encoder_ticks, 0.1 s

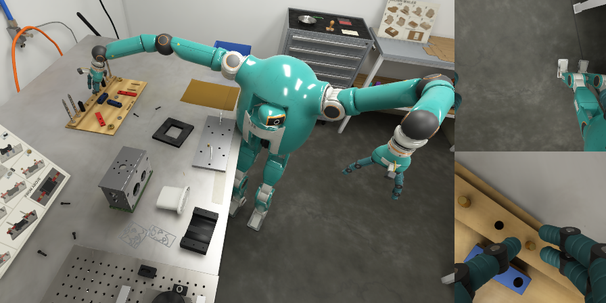R joints 67 95 -94 37 -63 53 -105, 341 -875 969, 17 -41 -90, -50 -82 28, 16, tips 0 -17 146, 12 16 147, -12 17 147. L joints 3 129 17 94 -51 95 -75, 352 435 1193, 0 0 -100, 0 -100 0, 126, tips 0 75 145, 12 -74 147, -12 -74 147. Torso joints 482. Base. Camera 984 243 1804, -60 -29 -75, -51 86 8
2814,3132,976,2472,1327,2651,855,16,0,-17,146,12,16,147,-12,17,147,2080,3518,2240,3119,1471,3125,1191,126,0,75,145,12,-74,147,-12,-74,147,482,0,0,2048

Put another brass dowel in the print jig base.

2784,3111,985,2437,1361,2647,829,17,0,-18,145,12,16,147,-12,16,147,2080,3519,2240,3119,1471,3125,1191,126,0,75,145,12,-74,147,-12,-74,147,482,0,0,2048
